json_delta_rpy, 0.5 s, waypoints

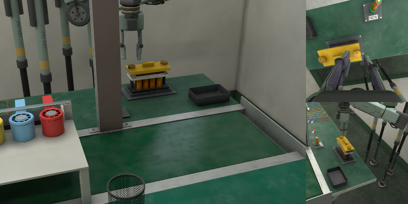R 669 -97 159, 0 0 -100, -59 -81 0, 39. Camera 1673 -971 633, -64 63 -45, 70 72 1

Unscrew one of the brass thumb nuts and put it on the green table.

{"arm": {"position": {"x": 0.3, "y": -1.3, "z": -28.5}, "rotation": {"roll": 0.4, "pitch": 0.2, "yaw": -17.1}}}
